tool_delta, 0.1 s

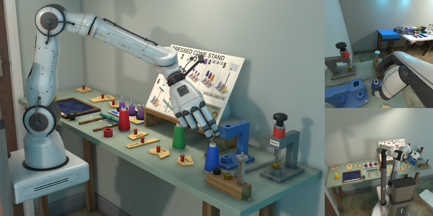R 165 536 1479, 48 88 5, 9 1 -100, 55, tips 21 29 176, 33 105 178, 9 104 178, -14 57 94, -30 56 85. Base. Camera 1490, 0 30 96, 100 0 0

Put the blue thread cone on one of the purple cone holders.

R492506517498500502501t500500500m500500500r500500500l500500500
